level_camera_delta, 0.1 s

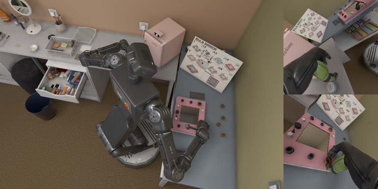R 403 1367 490, 1 100 3, 45 -3 89, 27, tips 14 25 124, 23 66 126, 6 66 125, -10 43 56, -22 42 51. L -29 1303 1020, 0 100 0, -99 0 10, 37, tips 15 -12 124, 15 -82 125, 6 -44 74, -9 -41 66, -21 -39 60. Base. Camera 1441, 0 87 49, 100 0 0

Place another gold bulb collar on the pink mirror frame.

R501502502500500500485t501512497i499495499m500494498r500499500l500500500 L500500500500500500500t500500500m500500500r500500500l500500500 B500500500
